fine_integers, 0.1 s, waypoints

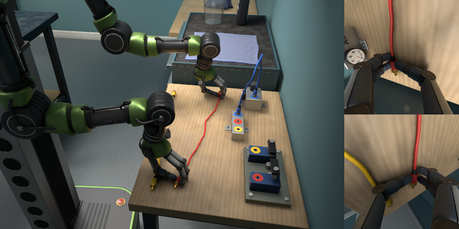R 447 -223 1, 39 -24 -89, 87 -22 44, 13, tips 0 12 136, 12 43 147, -12 42 147. L 606 229 6, 44 -2 -90, -85 30 -43, 5, tips 0 -6 136, 12 -29 148, -12 -28 148. Base. Camera 491 -807 688, -5 79 -61, 100 6 -1
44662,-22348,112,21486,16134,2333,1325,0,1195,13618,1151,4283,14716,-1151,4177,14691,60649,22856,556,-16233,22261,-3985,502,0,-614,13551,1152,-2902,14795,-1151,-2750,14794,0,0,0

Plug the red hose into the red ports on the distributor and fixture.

44719,-22383,-13,21395,16124,2429,0,0,898,13791,1152,1702,14554,-1151,1415,14530,60600,22861,51,-16275,22345,-3815,0,0,-1697,12962,1151,-1581,14560,-1151,-1169,14364,12,-39,-1
